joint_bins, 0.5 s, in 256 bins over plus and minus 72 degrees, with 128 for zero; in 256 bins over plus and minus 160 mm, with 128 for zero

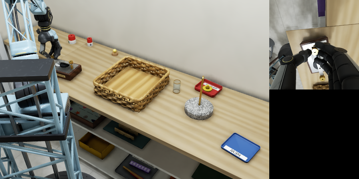R joints -16 32 -12 107 10 42 44, 690 77 915, -1 0 -100, 71 -71 -1, 19, tips 0 -19 175, 30 11 176, 0 22 178, -30 12 176. Torso joints 469. Base. Camera -990 -424 1887, 80 -1 -60, -3 -100 -2

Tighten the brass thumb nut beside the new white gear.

128 127 128 128 128 128 127 34 128 119 131 128 128 128 128 137 131 128 129 128 128 128 128 128
